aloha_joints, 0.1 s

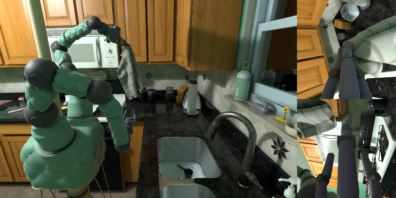R joints -7 24 85 70 99 85 -119, 326 182 430, 3 97 26, 51 21 -84, 58. L joints -26 -41 0 122 -64 70 8, 319 375 867, 73 42 -54, 3 -80 -59, 5. Torso joints 381. Camera 483 -767 842, -3 95 -30, 100 2 -2
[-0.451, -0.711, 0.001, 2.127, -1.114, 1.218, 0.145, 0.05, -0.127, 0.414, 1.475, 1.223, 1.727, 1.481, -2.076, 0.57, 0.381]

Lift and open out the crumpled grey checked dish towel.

[-0.495, -0.706, 0.001, 2.121, -1.128, 1.248, 0.160, 0.00, -0.132, 0.433, 1.462, 1.230, 1.733, 1.497, -2.091, 0.57, 0.380]
